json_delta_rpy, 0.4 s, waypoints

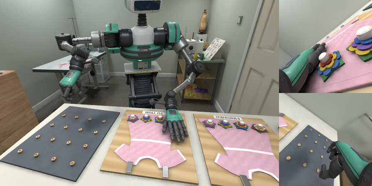R 460 -391 943, 3 -1 -100, 89 -45 3, 28, tips 16 17 107, 16 77 107, 6 43 74, -10 40 66, -22 39 59. L 599 47 763, 46 -8 -88, -87 13 -47, 30, tips 55 -104 74, 27 -143 97, 4 -154 102, -18 -145 97, -40 -120 88. Base. Camera 1083 -152 1264, -89 10 -45, 13 99 -3

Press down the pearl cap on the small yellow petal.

{"right": {"position": {"x": 5.7, "y": 28.8, "z": -8.2}, "rotation": {"roll": 0.0, "pitch": 0.2, "yaw": 0.0}, "grip": 0.18, "thumb": {"thumb_x": 1.0, "thumb_y": 8.0, "thumb_z": 0.0}, "index": {"index_x": 0.5, "index_y": -5.5, "index_z": 0.0}, "middle": {"middle_x": 0.0, "middle_y": 0.0, "middle_z": 0.1}, "ring": {"ring_x": 0.0, "ring_y": 0.1, "ring_z": 0.1}, "little": {"little_x": 0.2, "little_y": -0.1, "little_z": -0.1}}, "left": {"position": {"x": 0.7, "y": -0.5, "z": 14.8}, "rotation": {"roll": -0.8, "pitch": -1.3, "yaw": 0.5}, "thumb": {"thumb_x": 0.0, "thumb_y": -0.1, "thumb_z": 0.5}, "ring": {"ring_x": 0.0, "ring_y": 0.0, "ring_z": -0.1}, "little": {"little_x": -0.7, "little_y": -2.5, "little_z": -3.3}}, "base": {"forward": -0.1, "left": -0.2, "turn_left": 0.0}}
